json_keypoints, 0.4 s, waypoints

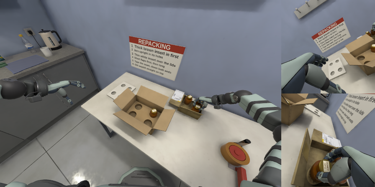R 559 -400 81, -12 21 -97, 87 49 0, 33, tips 13 15 104, 20 60 105, 5 61 105, -8 34 54. L 449 337 300, 10 -42 -90, -91 33 -25, 81, tips 13 10 103, 18 -89 104, 3 -89 105, -11 -90 102. Base. Head 2 46. Camera 134 3 648, 69 3 -72, 4 -100 0
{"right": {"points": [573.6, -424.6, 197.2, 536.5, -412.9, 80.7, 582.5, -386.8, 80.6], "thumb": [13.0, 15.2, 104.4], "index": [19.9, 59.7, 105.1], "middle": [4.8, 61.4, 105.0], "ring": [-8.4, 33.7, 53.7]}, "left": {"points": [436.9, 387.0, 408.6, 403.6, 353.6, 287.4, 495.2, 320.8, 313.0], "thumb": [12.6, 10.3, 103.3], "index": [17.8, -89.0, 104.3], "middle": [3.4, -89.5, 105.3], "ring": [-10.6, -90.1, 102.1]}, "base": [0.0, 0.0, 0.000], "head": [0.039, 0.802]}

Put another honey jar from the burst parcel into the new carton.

{"right": {"points": [573.8, -424.8, 201.6, 543.3, -409.3, 85.0, 576.2, -390.7, 85.0], "thumb": [15.0, 39.1, 98.5], "index": [19.0, 49.8, 103.2], "middle": [5.0, 48.2, 101.3], "ring": [-8.3, 33.7, 50.2]}, "left": {"points": [437.0, 387.0, 408.6, 403.6, 353.5, 287.4, 495.2, 320.7, 313.0]}, "base": [0.0, 0.1, 0.000], "head": [0.040, 0.803]}
